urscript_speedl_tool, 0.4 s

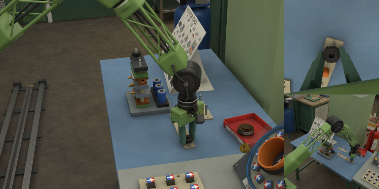R 117 782 1138, 0 100 0, -78 0 -63, 35. Base. Camera 793, -2 46 89, 100 5 0

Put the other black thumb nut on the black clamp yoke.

speedl(in_tool([-0.001, 0.000, -0.041, 0.00, 0.00, -0.02]), a=5)
rq_move(255)
set_base([0.000, 0.000, 0.000])
